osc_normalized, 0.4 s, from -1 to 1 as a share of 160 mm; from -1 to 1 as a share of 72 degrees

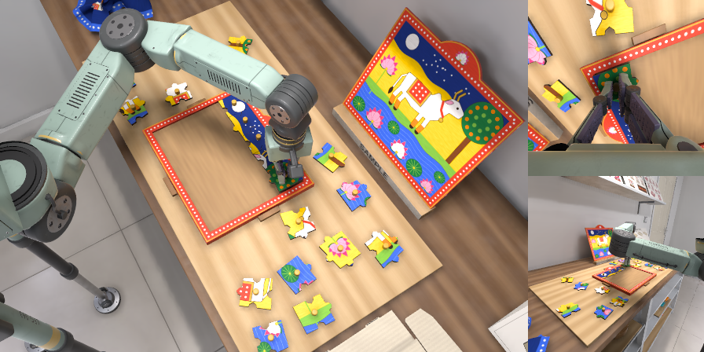R 690 -106 879, 0 0 -100, -94 34 0, 9. Base. Camera 406 -505 1764, 24 41 -88, 87 -50 0

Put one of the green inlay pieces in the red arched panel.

[0.001, 0.002, -0.059, 0.000, 0.000, 0.000, 1.00, 0.000, 0.000, 0.000]
